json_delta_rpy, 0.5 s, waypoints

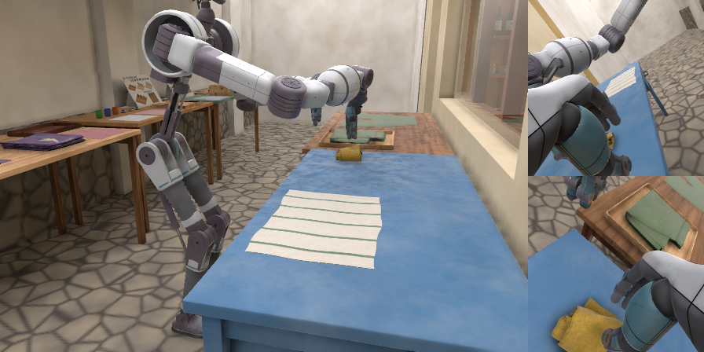R 687 162 925, 5 -26 -96, -14 95 -27, 44, tips 21 26 153, 30 90 155, 5 90 154. L 508 292 964, 7 -42 -91, -14 90 -42, 52, tips 21 -22 153, 30 -94 155, 6 -95 154. Base. Camera 801 -1694 1272, -26 93 -28, 97 26 -2

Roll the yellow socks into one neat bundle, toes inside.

{"right": {"position": {"x": 7.3, "y": -48.0, "z": -22.2}, "rotation": {"roll": 39.0, "pitch": 5.7, "yaw": 2.2}, "thumb": {"thumb_x": 0.2, "thumb_y": -0.6, "thumb_z": 0.0}, "index": {"index_x": 0.0, "index_y": 0.2, "index_z": 0.0}, "middle": {"middle_x": 0.0, "middle_y": 0.2, "middle_z": 0.0}}, "left": {"position": {"x": 0.3, "y": -0.5, "z": -0.1}, "rotation": {"roll": 0.1, "pitch": 0.1, "yaw": 0.0}, "thumb": {"thumb_x": -0.1, "thumb_y": 0.0, "thumb_z": -0.3}, "index": {"index_x": 0.1, "index_y": -0.3, "index_z": 0.3}, "middle": {"middle_x": 0.0, "middle_y": -0.6, "middle_z": 0.5}}, "base": {"forward": 0.1, "left": -0.1, "turn_left": 0.0}}
